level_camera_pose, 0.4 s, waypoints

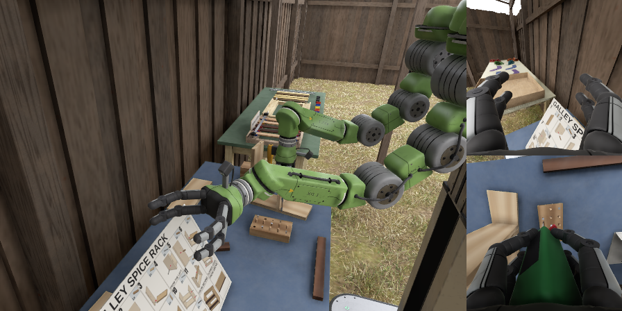R 199 580 990, 1 100 -3, -35 -3 -94, 18, tips 19 -16 145, 18 18 145, -18 18 145, -18 -18 145. L -92 367 454, -69 0 -72, -72 0 69, 114, tips 18 65 146, 18 -65 146, -18 -65 147, -18 65 147. Base. Camera 790, 1 43 90, 100 -3 0
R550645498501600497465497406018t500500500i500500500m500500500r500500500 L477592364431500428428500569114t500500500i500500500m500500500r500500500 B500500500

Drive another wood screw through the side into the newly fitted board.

R550645498501600497465497406003t498528484i501458473m501458474r501540476 Lm500500501r500499499
